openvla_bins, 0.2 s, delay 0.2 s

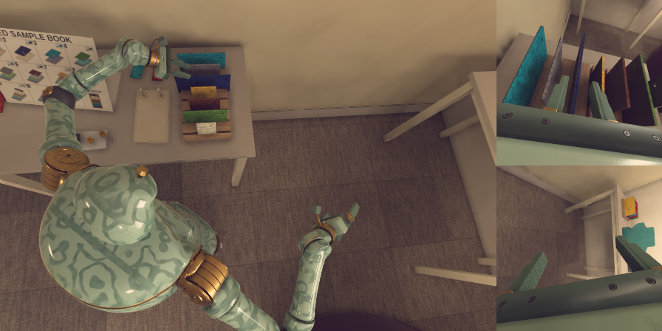R 315 159 924, 60 -37 71, 59 -40 -70, 110. L -240 -368 1053, 76 10 64, 10 96 -26, 34. Base. Camera 1102, 10 -26 -96

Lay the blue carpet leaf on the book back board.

128 128 128 128 128 128 255 135 130 141 128 128 128 79 128 128 128
